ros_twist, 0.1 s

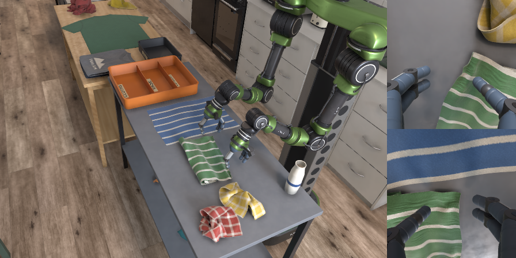R 521 -84 59, 0 1 -100, -100 9 0, 64, tips 0 -41 146, 12 40 147, -12 40 147. L 519 151 60, 0 -1 -100, 99 11 0, 65, tips 0 42 146, 12 -40 147, -12 -40 147. Base. Camera 1150 924 1083, -35 -67 -65, -90 42 5

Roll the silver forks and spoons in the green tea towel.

right_twist: {linear: {x: 0.058, y: 0.023, z: 0.055}, angular: {x: 0.05, y: 0.00, z: 0.04}}
right_gripper: {position: 0.082}
right_thumb: {thumb_x: 0.000, thumb_y: 0.000, thumb_z: 0.000}
right_index: {index_x: 0.000, index_y: 0.000, index_z: 0.000}
right_middle: {middle_x: 0.000, middle_y: 0.000, middle_z: 0.000}
left_twist: {linear: {x: 0.055, y: -0.027, z: 0.062}, angular: {x: -0.05, y: 0.01, z: -0.02}}
left_gripper: {position: 0.082}
left_thumb: {thumb_x: 0.000, thumb_y: 0.000, thumb_z: 0.000}
left_index: {index_x: 0.000, index_y: 0.000, index_z: 0.000}
left_middle: {middle_x: 0.000, middle_y: 0.000, middle_z: 0.000}
cmd_vel: {linear: {x: 0.000, y: 0.000}, angular: {z: 0.00}}
